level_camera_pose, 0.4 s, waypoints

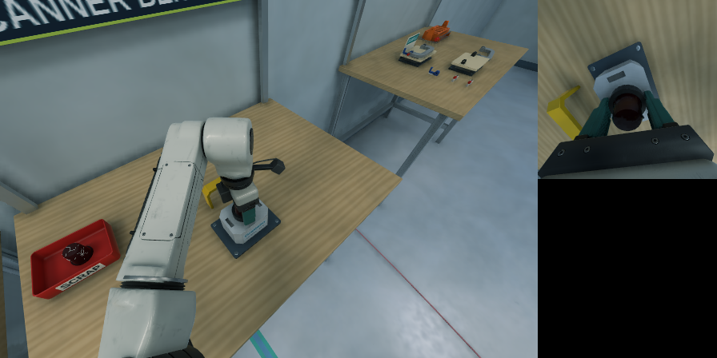R -64 459 276, 0 100 0, 47 0 -88, 58. Base. Head -26 51. Camera 1393, 0 78 63, 100 0 0
R484615319500600500547500412058 B500500500 E500500

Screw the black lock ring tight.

R484615319499600500470500405049
